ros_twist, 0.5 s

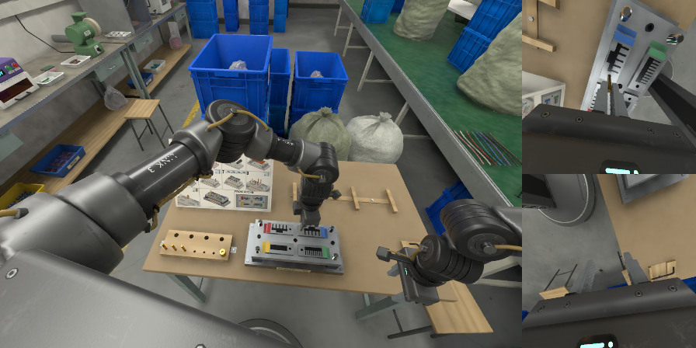R 363 -279 185, 0 0 -100, 100 9 0, 52. L 496 -17 153, 0 0 -100, -94 -33 0, 7. Base. Camera 125 22 800, 63 19 -75, 29 -96 0

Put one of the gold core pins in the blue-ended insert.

right_twist: {linear: {x: 0.000, y: 0.000, z: 0.000}, angular: {x: 0.00, y: 0.00, z: 0.00}}
right_gripper: {position: 0.052}
left_twist: {linear: {x: 0.000, y: 0.000, z: -0.025}, angular: {x: 0.00, y: 0.00, z: 0.00}}
left_gripper: {position: 0.000}
cmd_vel: {linear: {x: 0.000, y: 0.000}, angular: {z: 0.000}}
